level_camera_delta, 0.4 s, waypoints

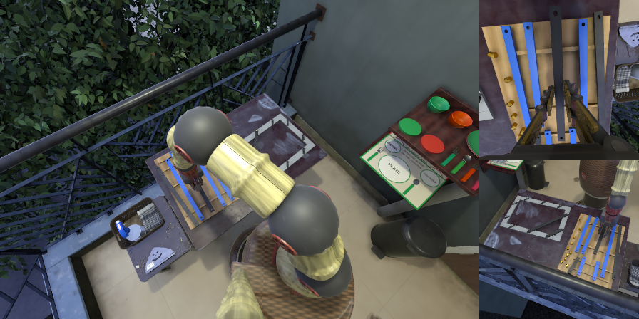R -207 971 321, -1 100 0, -85 0 -52, 20. Base. Camera 1682, 0 90 43, 100 -1 0

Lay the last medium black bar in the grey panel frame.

R626496574500519499492 B500500500
